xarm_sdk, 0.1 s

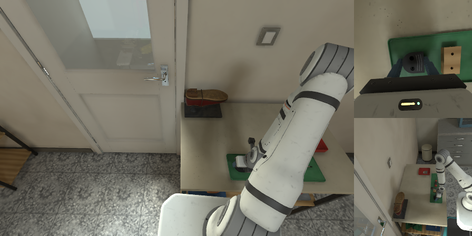R 378 -139 18, 27 2 -96, 6 -100 -1, 58. Base. Head 5 50. Camera 0 156 820, 64 5 -77, 8 -100 0
arm.set_servo_cartesian([378.2, -139.2, 18.5, -179.6, -15.8, 3.2])
arm.set_gripper_position(447)
base.move(0.0, 0.0, 0.0)
head.move(4.6, 50.4)

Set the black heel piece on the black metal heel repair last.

arm.set_servo_cartesian([381.2, -137.0, 30.3, -179.5, -15.8, 3.2])
arm.set_gripper_position(379)
base.move(0.1, 0.0, 0.0)
head.move(4.7, 50.3)
